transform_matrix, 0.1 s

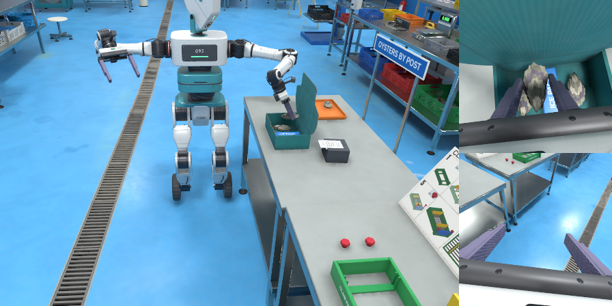R 515 -371 379, 71 40 -58, 49 -87 0, 128. L 440 499 120, 0 47 -88, 100 1 0, 55. Base. Camera 2205 -39 972, -85 9 -52, 10 100 2
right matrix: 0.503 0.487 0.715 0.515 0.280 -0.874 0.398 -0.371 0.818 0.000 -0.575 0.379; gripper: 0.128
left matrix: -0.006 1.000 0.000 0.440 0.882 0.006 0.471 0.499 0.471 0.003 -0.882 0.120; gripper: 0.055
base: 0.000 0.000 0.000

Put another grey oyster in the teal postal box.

right matrix: 0.503 0.486 0.715 0.515 0.280 -0.874 0.398 -0.371 0.818 0.000 -0.575 0.379
left matrix: -0.007 1.000 0.000 0.440 0.882 0.006 0.471 0.499 0.471 0.003 -0.882 0.110; gripper: 0.042
